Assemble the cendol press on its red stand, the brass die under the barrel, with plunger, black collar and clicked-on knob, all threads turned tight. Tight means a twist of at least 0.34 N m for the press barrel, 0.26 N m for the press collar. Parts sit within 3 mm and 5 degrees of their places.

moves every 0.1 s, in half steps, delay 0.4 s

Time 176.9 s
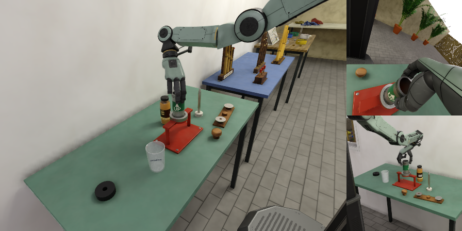C531 R502593440500600500514500401059t519517648i531595650m508595650r487549579e566523427

R500500500500510500500t501509499i499496499m500496499r500500499
R500500500500528500500t502519497i499492498m499492497r500500496
R500500500500546500500t502526495i499488498m500488497
R500500500500560500500i499488498r500500496
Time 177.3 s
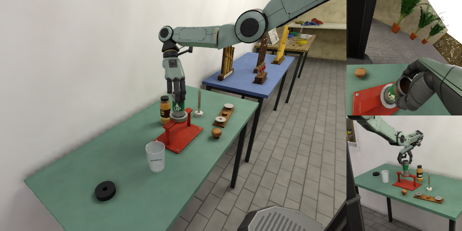C531 R502593440500600500511500401051t519520648i531590650m508591650r487549579e567524427

R500500500500568500500t502525495i498487498m500488497r500500497
R500500500500572500500i498486498r500500497
R500500500500578502500t503525495i498487498r500500497
R500500500500582502500r500501497
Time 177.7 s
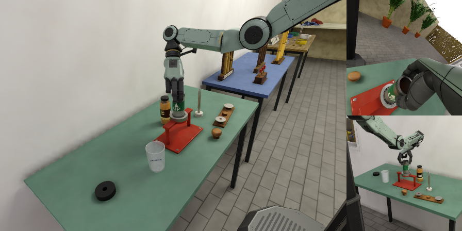C531 R502593440500600500491500400048t519522648i531589650m508589649r487549576e572531426

R500500500500580500500
R500500500500578500500r500501497
R500500500502576500500
R500500500502574500500
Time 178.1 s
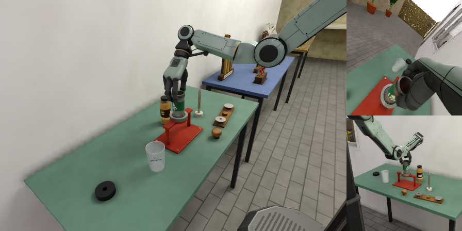C531 R502593440500600500440500420047t519522648i531589650m508589649r487549572e587545420

R500500500500572500500r499501498
R500500500500568500500
R500500500502566500500
R500500500502566500500
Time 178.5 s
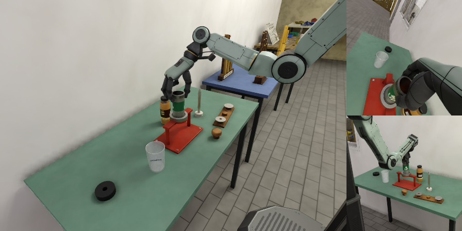C531 R502593440500600500405500469047t519522648i531589650m508589649r487550569e599556410

R500500500500566500500
R498500500500566500500
R498500500502566498500
R500500500502568498500
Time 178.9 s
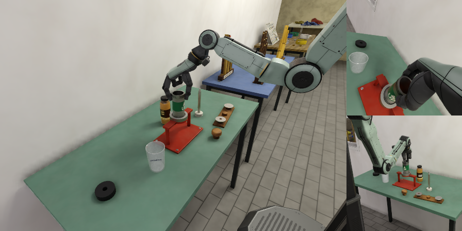C531 R502593440500600499402500521047t519522648i531589650m508589649r486551567e606560402

R500500500500570500500
R498500500500570498500
R498500500500574498500
R498500500500578498500
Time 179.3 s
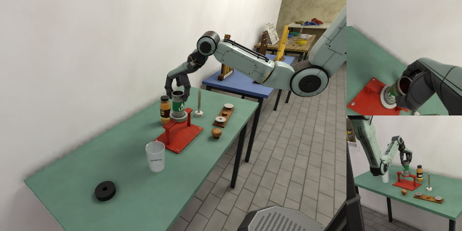C531 R502593440500600500425500566047t519522648i531588650m508588649r486551567e606561397

R498500500500580498500
R500500500500584498500
R500498500500576498500
R500498502498560498500
